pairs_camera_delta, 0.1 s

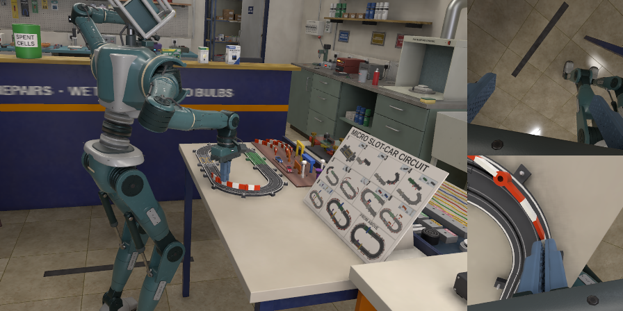R -31 78 1420, -6 95 32, -62 22 -75, 3. L -453 -464 2064, -6 94 33, 64 29 -71, 110. Base. Camera 581, 6 -94 -33

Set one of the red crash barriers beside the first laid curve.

R: position x=-8 y=+4 z=-10 rotation rx=+0.0 ry=-0.1 rz=+0.0 grip=-3 | L: position x=+0 y=+0 z=+0 | base forward=+0 left=+0 turn_left=+0.0
